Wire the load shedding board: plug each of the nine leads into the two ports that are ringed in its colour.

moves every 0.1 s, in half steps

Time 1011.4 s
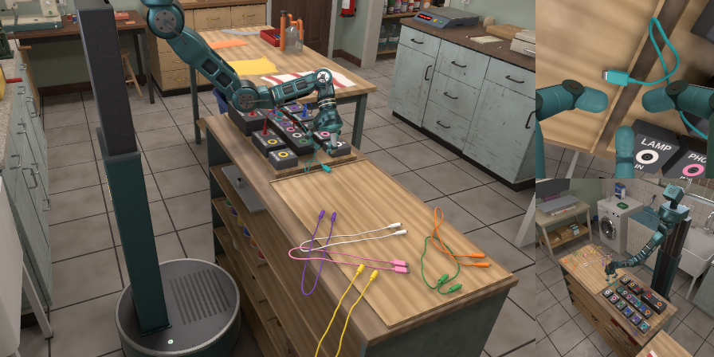C532 R553685582503600501471500596033t500476636i521512636m479512636e482640588

R496460499518532466500t500499499i499499499m501499499
R494468500525538458500t500501499i496498498m504498498
R494474500528536457500t500501500i499500500m501500500
R494478498529536460500t500501500i498499500m502499500
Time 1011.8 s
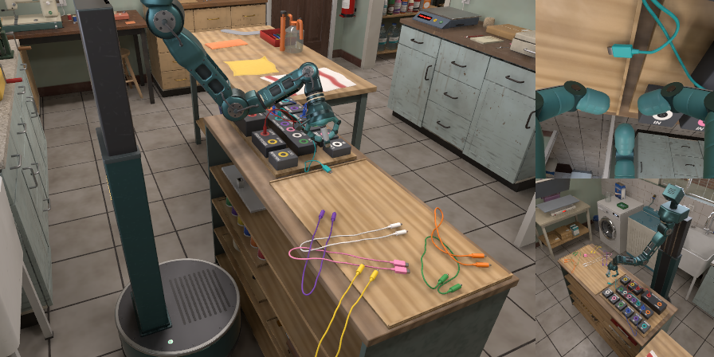C532 R552678583533594513495488599027t500477636i518511635m482511635e472647584

R496480500532536463500t500500501i501501502m499501502
R497482501533536466500t500501501i501500501m499500501
R497482501535538466500
R495484502536538469500
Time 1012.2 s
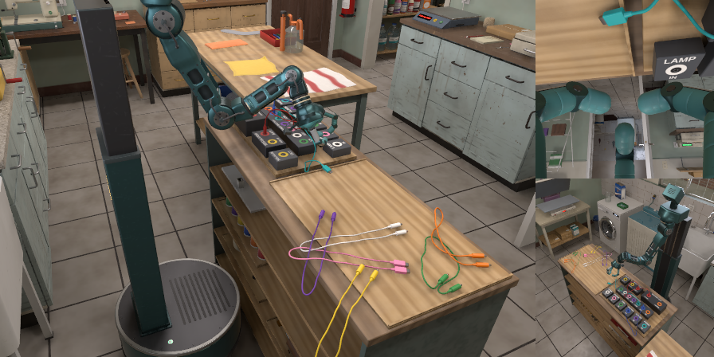C532 R552673583561576521516463591028t500478637i519511637m481511637e462653582

R495484502537540472500
R497482503538540474500
R497482503539540477500
R496484505540540479500
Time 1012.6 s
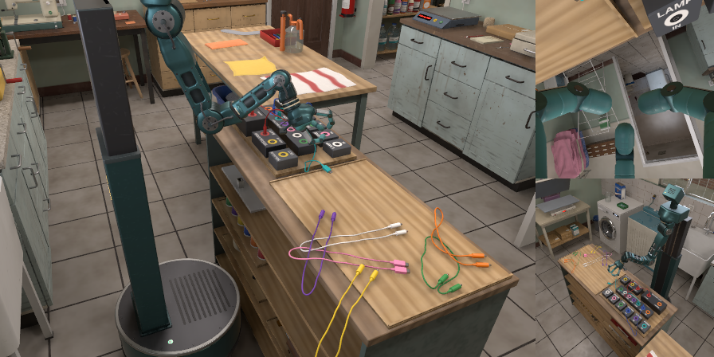C532 R552668583581556518530435569028t500478637i519511637m481511637e453657580

R494486509544540481500
R494496510545540485500
R491510512544540492500
R494516510545542496500
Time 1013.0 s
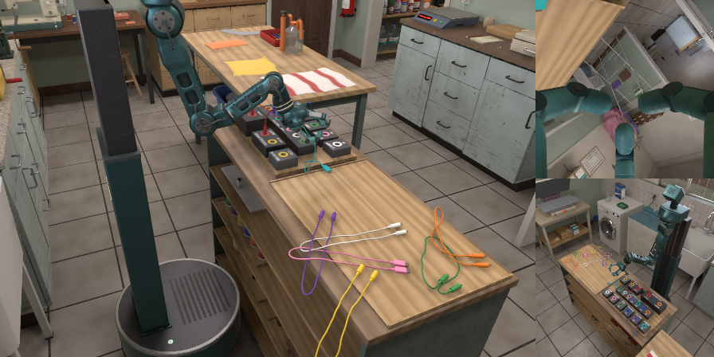C532 R551667585590542507538414533028t500478637i519511637m481511637e447658580

R497520507544544498500
R499520504542544502500
R499522504543542504500
R501520503543542504500
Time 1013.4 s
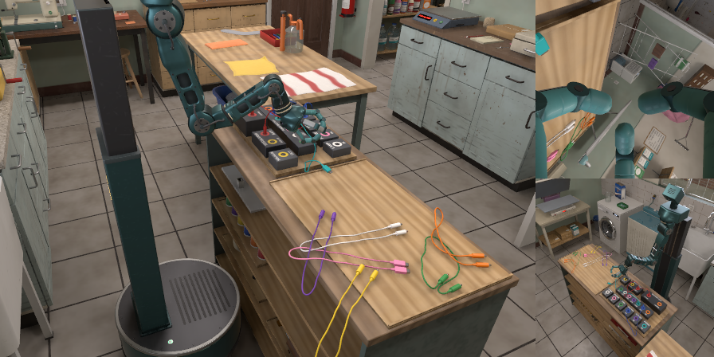C532 R550672586590543491542410490028t500478637i519511637m481511637e446658581

R501520503543544506500
R501518503542546508500
R499520502541546512500
R499520502538544513500
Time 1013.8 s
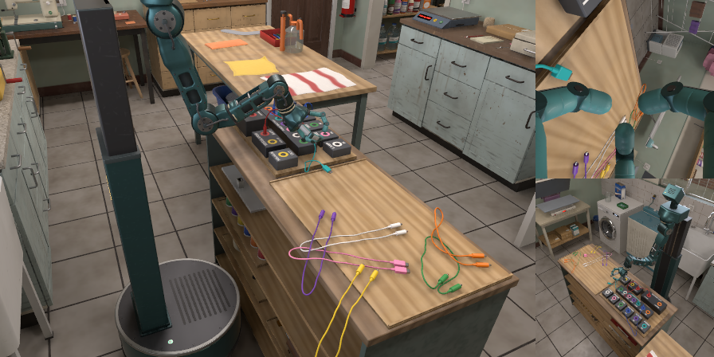C532 R550676586581553476536422449028t500478637i519511637m481511637e449658582

R502520501540544514500
R502522501539546515500
R502520501538546517500
R502520501536544517500
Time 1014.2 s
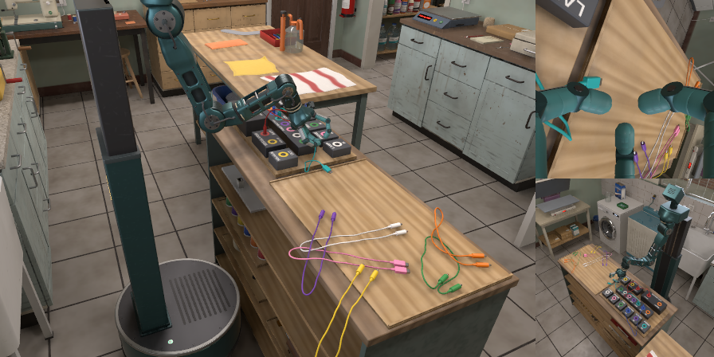C532 R550682587564570469521445419028t500478637i519511637m481511637e456656582

R503522499536546518500
R503524499537546521500
R503524499537546521500
R505526498535546520500
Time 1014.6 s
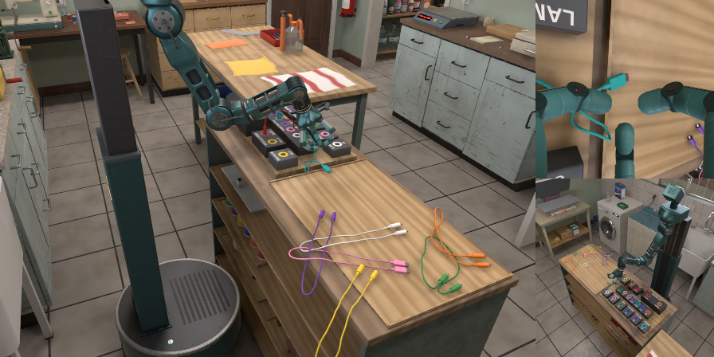C532 R550687587542586472496471404028t500478637i519511637m481511637e462653581

R506528496533546520500
R505526498526540515500
R506520496520532510500
R503510497513520505500
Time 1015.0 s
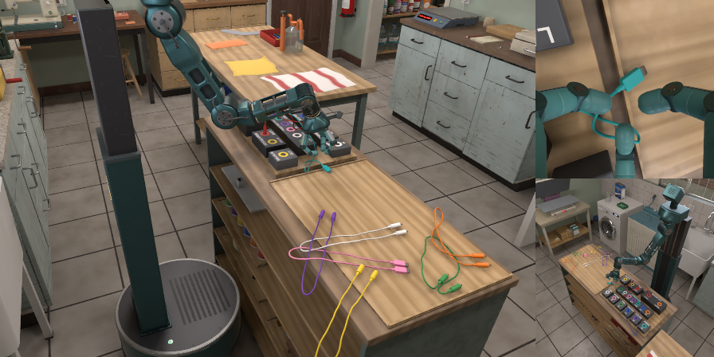C532 R551693586524595481469489406028t500478637i519511637m481511637e467651579

hold
R498500499
hold
R500502500
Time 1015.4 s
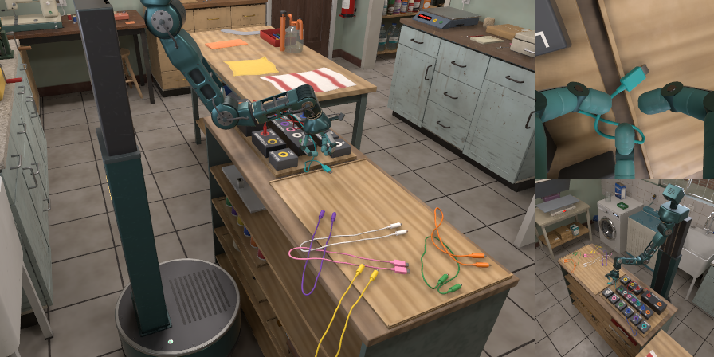C532 R551693586522596483465491407028t500478637i519511637m481511637e467651579

R503512497
R509524493499500502500
R513530490499500504500
R511532489
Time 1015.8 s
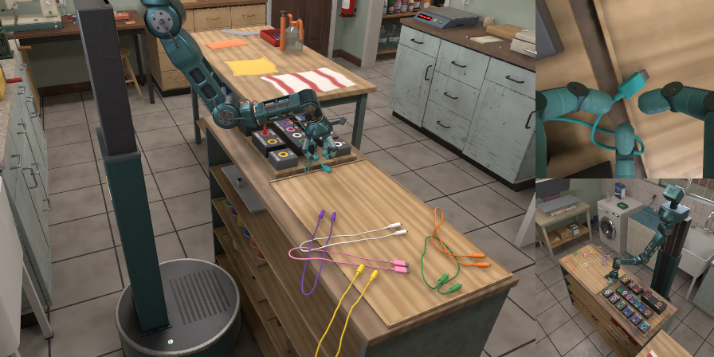C532 R552698585521596482466490407028t500478637i519511637m481511637e469650578

R507532492
R503528497498500499500
R501522498
R500516500500500500500
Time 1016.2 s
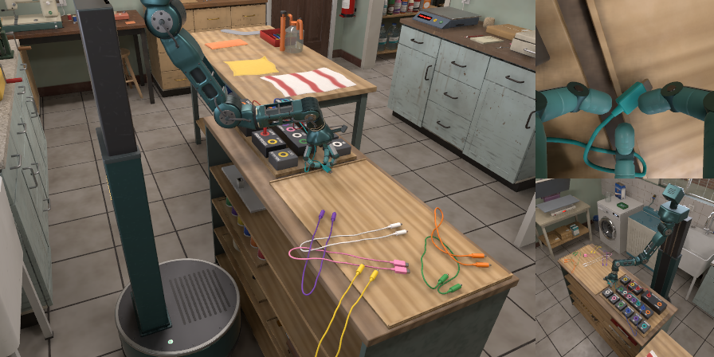C532 R553704583521596481466489407028t500478637i519511637m481511637e469649578

R500508500
hold
hold
Rt500505500i496498500m504498500
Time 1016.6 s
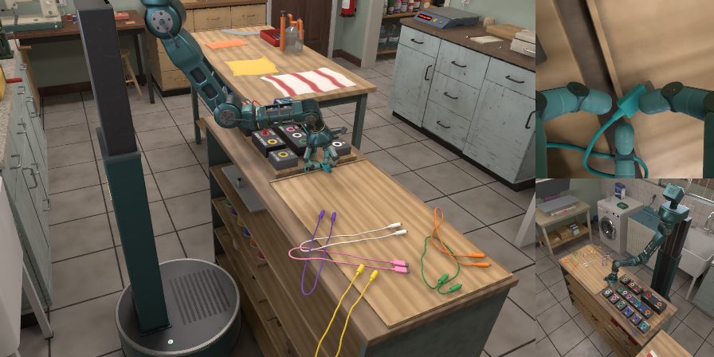C532 R553705583521596481466489407028t500478637i519511637m481511637e469649578

hold
Rt500505500i496497500m504497500
Rt500504500i495497500m505497500
Rt500504500
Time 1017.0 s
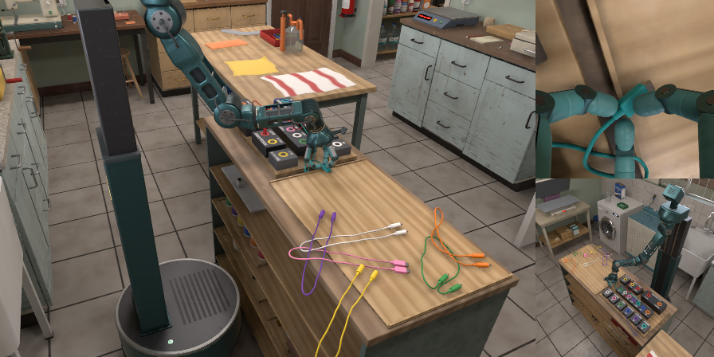C532 R553705583521596481466489407016t500484637i514508637m486508637e469649578

Rt500500499i498499499m502499499
Rt500503498i496498497m504498497
Rt500505496i493496495m507496495
hold
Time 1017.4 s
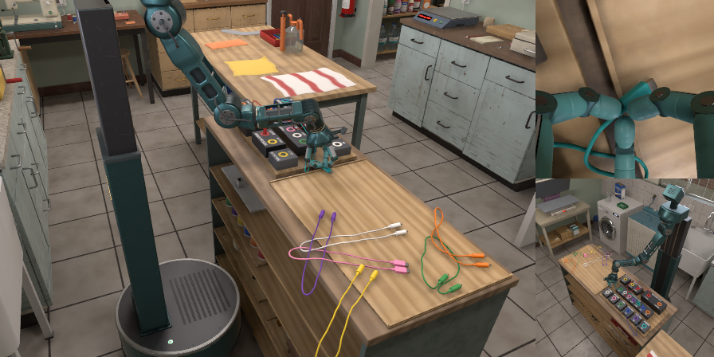C532 R553705584521596481466489407006t500488635i509505634m490506634e469649578

R500496500t500502499i498499499m502499499
R500490500t500502499i499499500m502499499
R500486500t500501500i501500502m501499500
R500482500t500501500
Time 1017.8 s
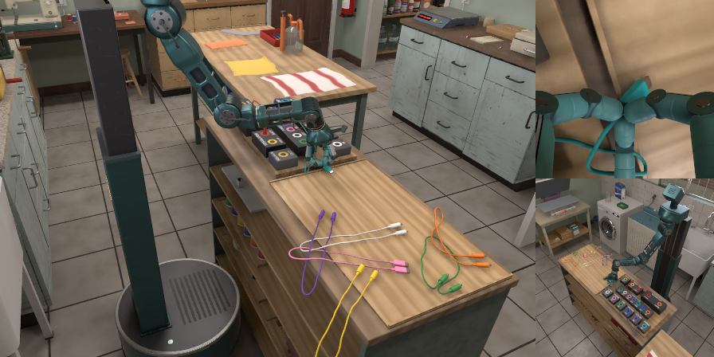C532 R553703584521596481466489407004t500489635i508504633m491505635e469649578

R500478500t500501500i500500501m502499499
R500472500
R500466500t500502500
R500468500
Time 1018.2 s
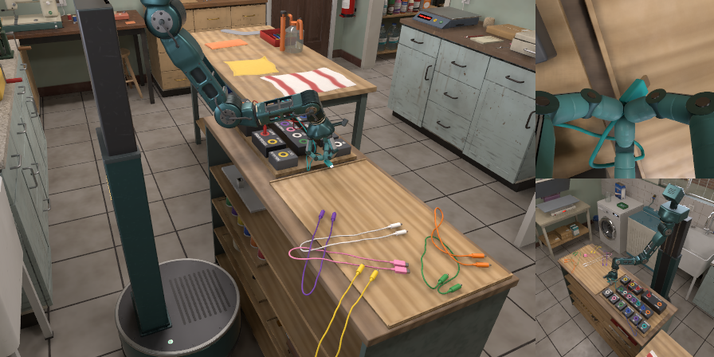C532 R553696584521596481466489407004t500489635i508504634m491505635e470649578

R500482500i499500500m503498499
hold
Ri499499500
Rt500502499
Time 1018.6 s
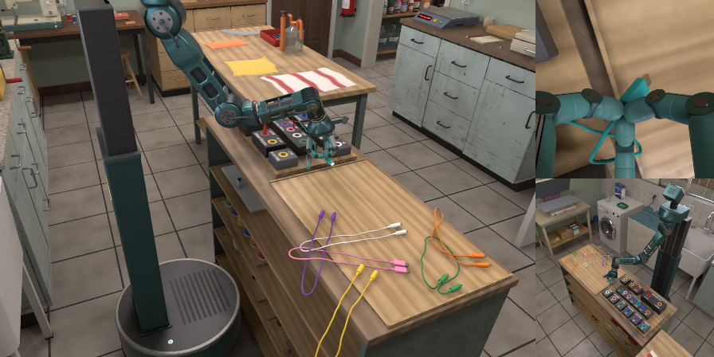C532 R553695583521596481466489407003t500489636i507504634m491505636e470649578

R501494503498496499500t500504498i497498499m505497497
R499476508493488497500t500505497i495497497m507496495
R499462514483476493500
R499460523474462490500t500507496i494497496m509495493
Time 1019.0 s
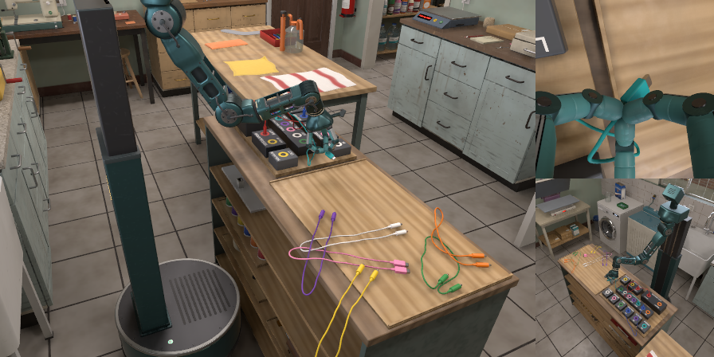C532 R553689585527593476478482404002t500490636i506503634m491505636e470649579

R501462530468454489500t500508495i493496495m511494492
R500464532465450490500t500509494i492495494m512493491
R500464532464450488500
R500466532464452488500
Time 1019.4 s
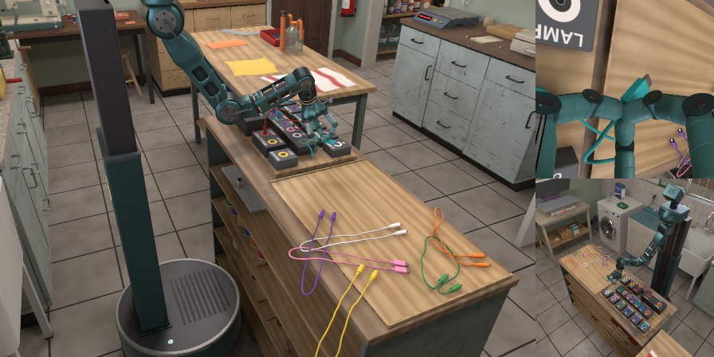C532 R554681592546582466511457410001t500490636i505503634m491505636e469649585

R502466533462454487500
R502466533461454489500
R501466535461454489500
R500466537462454492500
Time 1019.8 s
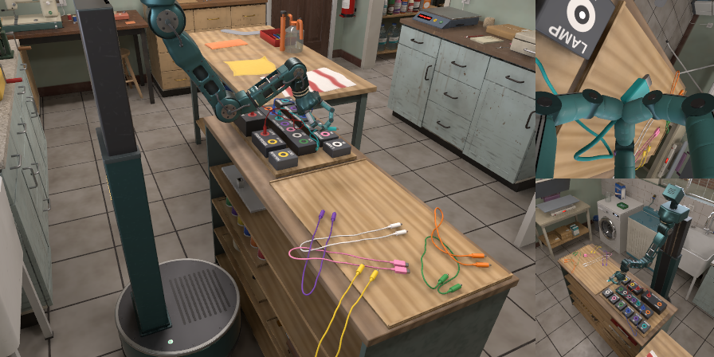C532 R555673600566567464534432435001t500490636i505503634m491505636e466650590

R498466538462454493500
R499466540460454493500
R498470544459454495500
R495472550460454497500
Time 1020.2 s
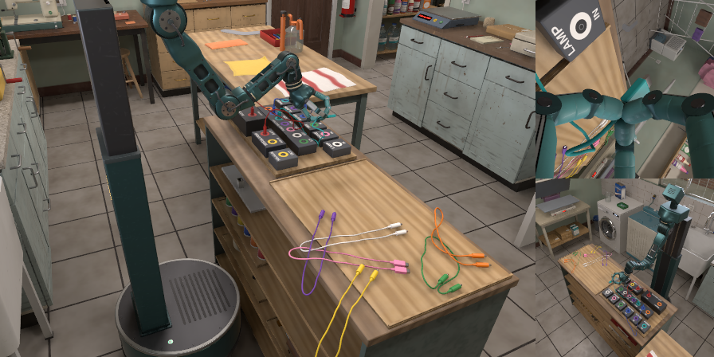C532 R555666609580554472547416473001t500490636i505503634m491505636e464650595

R494474553460454497500
R492476557460454499500
R491478561460456499500
R489480565460456499500
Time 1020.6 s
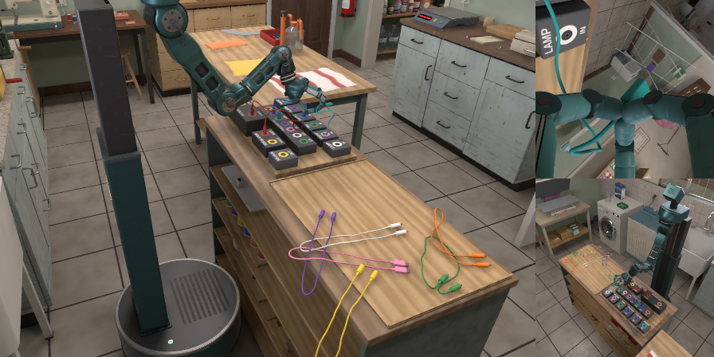C532 R553660623587546486548414516001t500490636i505503634m491505636e463649601

R488482568459454501500
R484486573460454499500
R482490577462456498500
R480490583462454498500
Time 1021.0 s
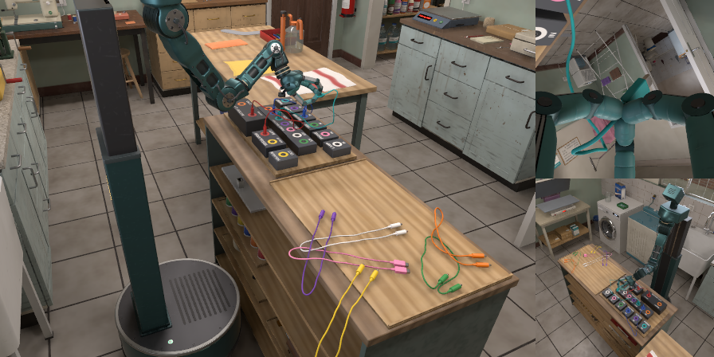C532 R550657640590544503535425556001t500490636i505503634m491505636e460648608

R479492584461454495500
R478496588462454493500
R475500591462454493500
R474500593464456494500
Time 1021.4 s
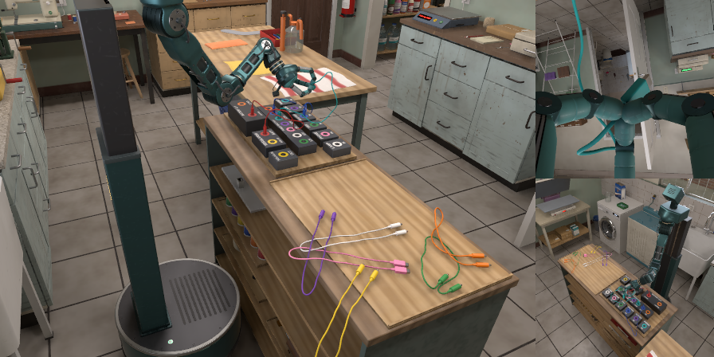C532 R545656657588544519511442581001t500490636i505503634m491505636e457647614

R473500595464456494500
R472502597462456493500
R471504594461456491500
R471504590461456489500
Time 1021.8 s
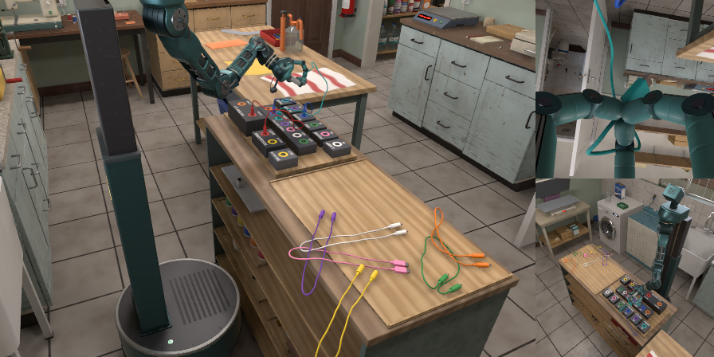C532 R539657679581547534479469593001t500490636i505503634m491505636e454643622

R471504585461456489500
R471508579462456487500
R469510574463456485500
R466514568462458487500
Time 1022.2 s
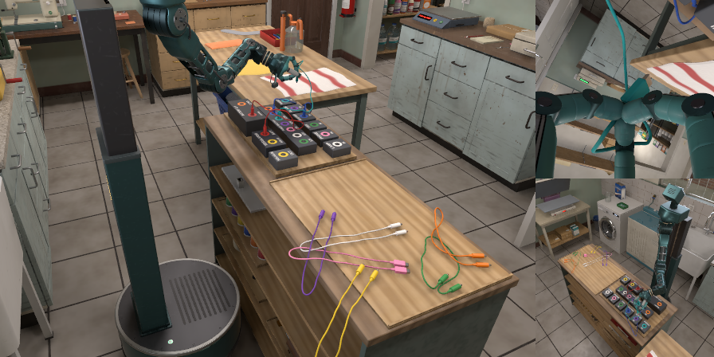C532 R532659699571553546444503583001t500490636i505503634m491505636e452640628

R465516568460458486500
R461520566458458486500
R462524558462462487500
R470524542470470490500
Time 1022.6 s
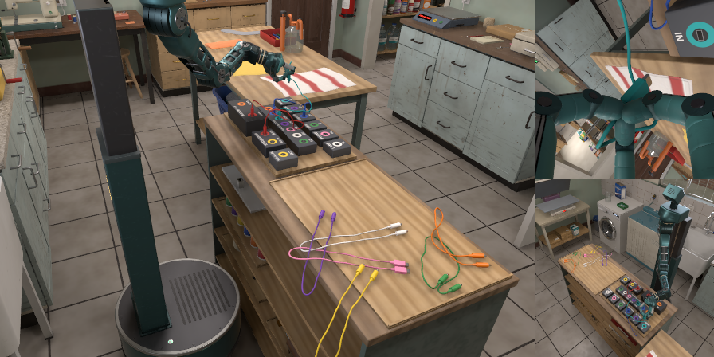C532 R524664711564560549426529561001t500490636i505503634m491505636e449637633

R482522525479478494500
R494510510
hold
R501500498500500500500
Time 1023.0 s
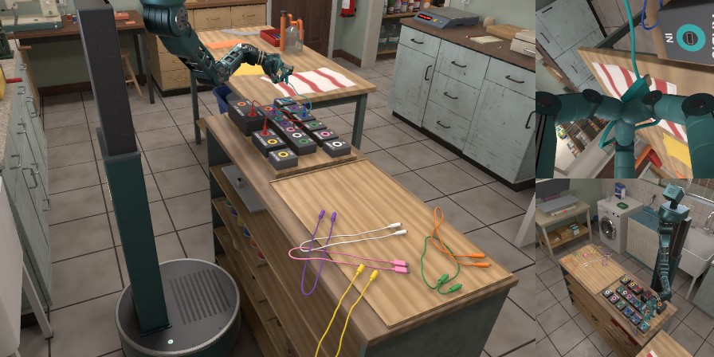C532 R522666715561563549422536550001t500490636i505503634m491505636e448636634

hold
R500500500
hold
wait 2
R500504500
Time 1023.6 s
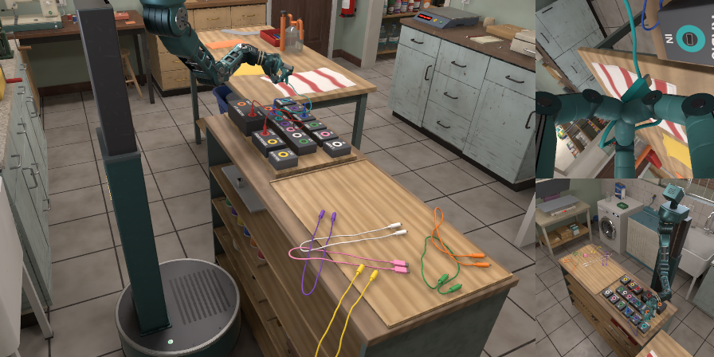C532 R522667715561563549422537550001t500490636i505503634m491505636e448636634

R498516499e499516497
R498534499e499534497
R500546500e501544498
R502544501e500544500
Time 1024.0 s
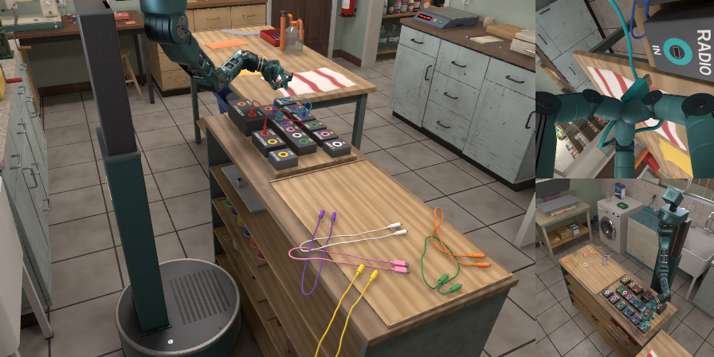C532 R522675715561563549422537550001t500490636i505503634m491505636e448642634

R502538501e500544500
R500524500e500530500
hold
hold
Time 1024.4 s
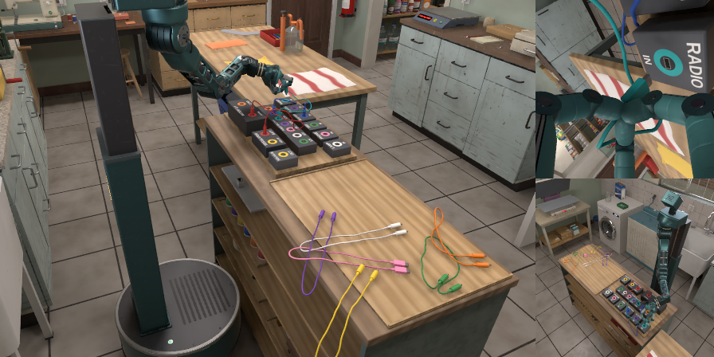C532 R522679715561563549422537550001t500490636i505503634m491505636e448649634

hold
hold
R499522487500488504500
R496540477501478509500
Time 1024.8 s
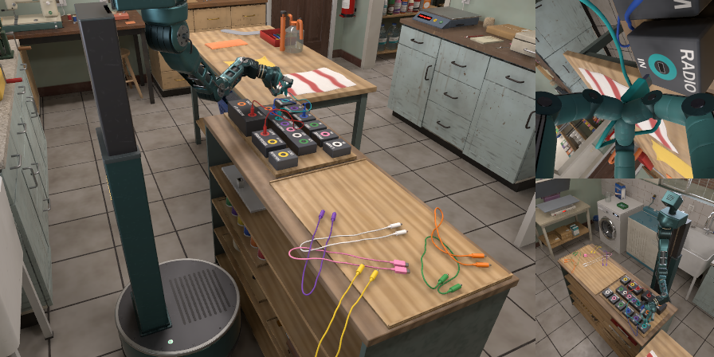C532 R521682713556564552418535546001t500490636i505503634m491505636e448650632

R498532484502482507500t500510493i491495492m513492489
R500512500t500509494i492495494m512493491
R501508509
R501508513m513493490
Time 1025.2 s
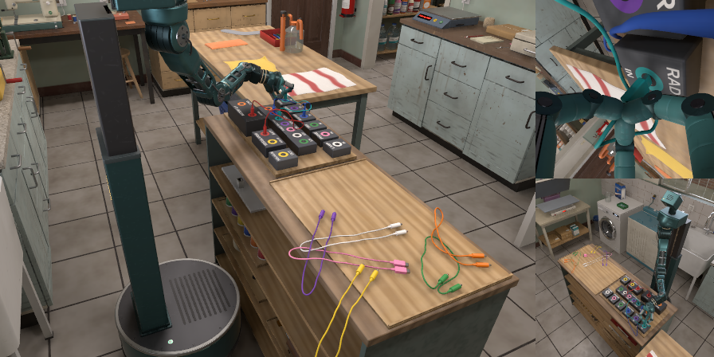C532 R521686713552565556415533541001t500490636i505503634m491505637e449653628

R501506513
R503506510
R502506507
R502506505t500510493i491495492m514492489
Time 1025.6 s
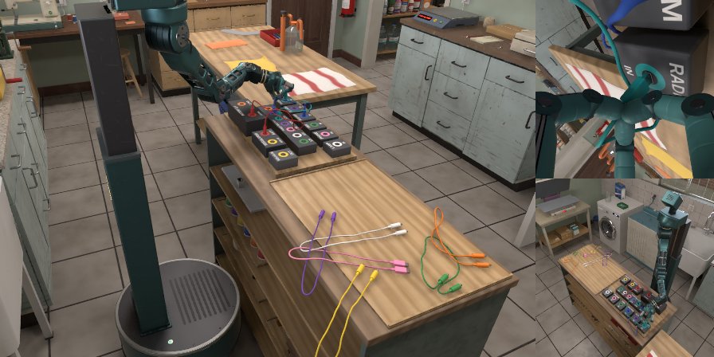C532 R521686715552565556415533541001t500490636i505503634m491505637e449651630

R502508501t500512492i489494491m515491488
R501510498t500513490i488493489m517490485
R500512496i487493489
hold
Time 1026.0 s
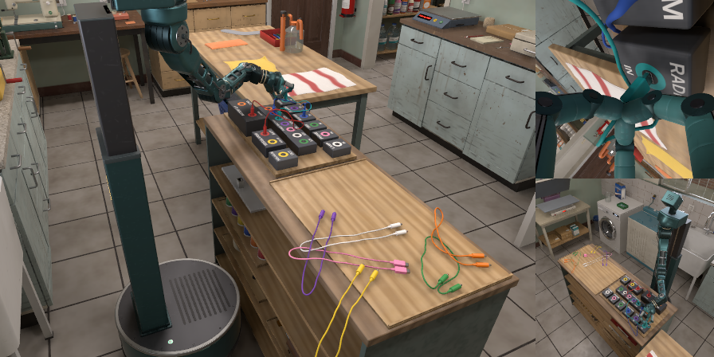C532 R521686715552564556415533541001t500490637i505503634m491505637e449651630

hold
hold
R501514496
R500516496
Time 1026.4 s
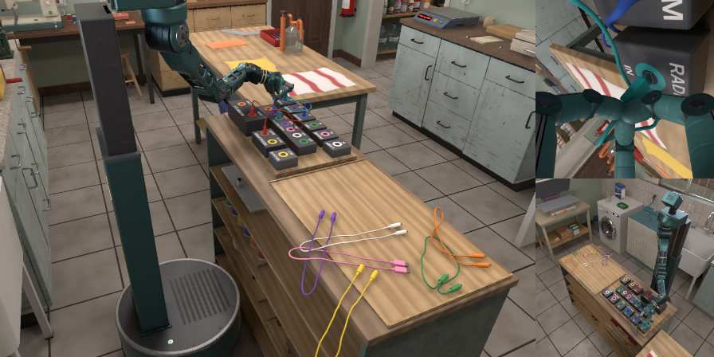C532 R521686715552564556415533541001t500490637i505503634m491505637e449651630

hold
R500518496
hold
hold
R500518496t500518486i482490482m522487478
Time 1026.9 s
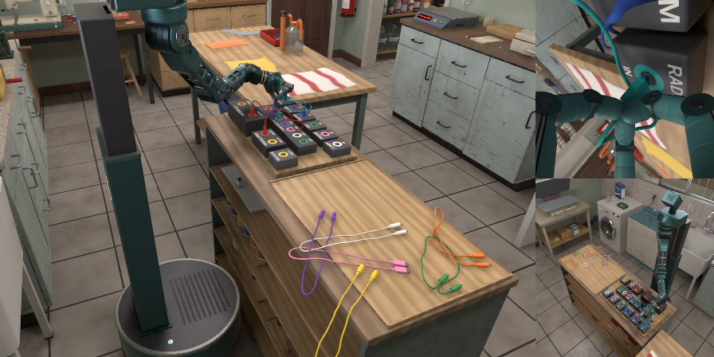C532 R521687715552564556415533541001t500490637i505503634m491505637e449651630

R498522495t500519485i481489481m523486476
R498528495t500519484i481489480
R500530496
hold
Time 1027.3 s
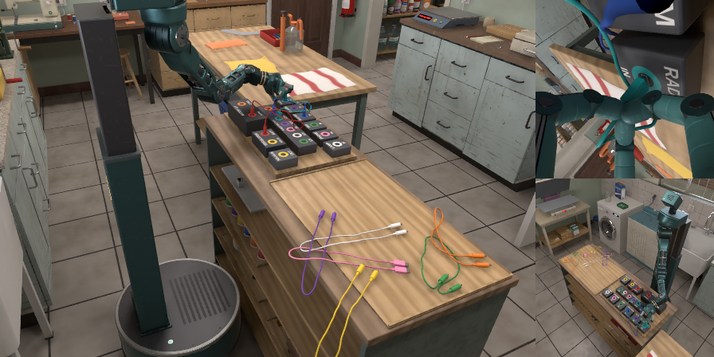C532 R521687715553563557415533542001t500490636i505503634m491505637e449651630

R501528496
R503514499
R501506498
R501504498
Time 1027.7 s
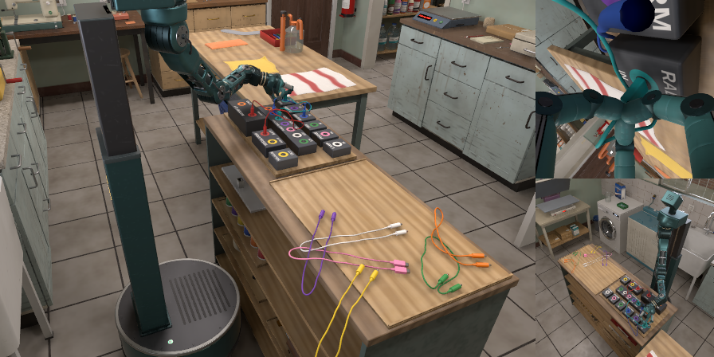C532 R521688715552564556415533541001t500490636i505503634m491505637e449652630

hold
hold
hold
R501502498t500512489i488493487m517490483
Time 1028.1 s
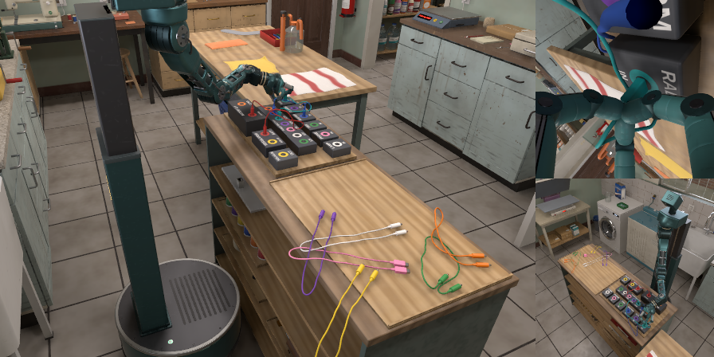C532 R521688715552565556415533541001t500490636i505503634m491505637e449652630

R501500498t500500496i501501497m503498494
R501498498t500490500i511507502m493504499
R501494498t500489501i513507503m491505500
R499488497t500489502m489506502
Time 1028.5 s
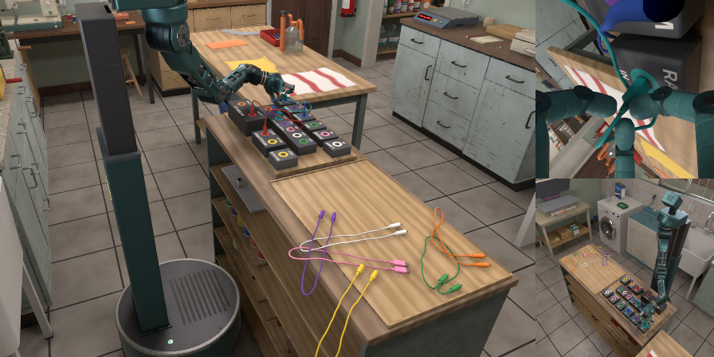C532 R521688715552565556415533541018t500481636i514508635m485508636e449652630

R497486497t500496501m494503502
R497480497m498501501
R492470493t500501500
R488458487
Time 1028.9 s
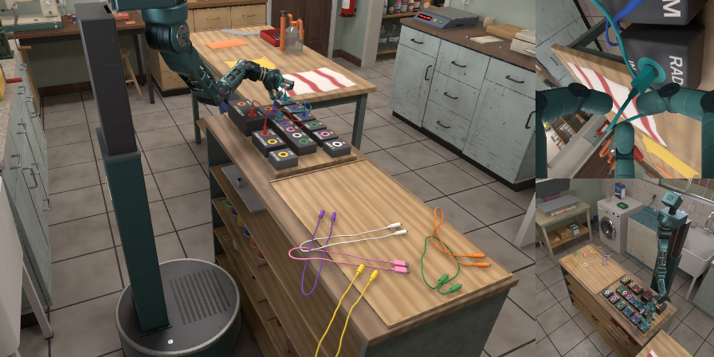C532 R520682713552565556415533541025t500479637i517510636m482511637e448653628

R482444480
R479436477
R484458485
hold
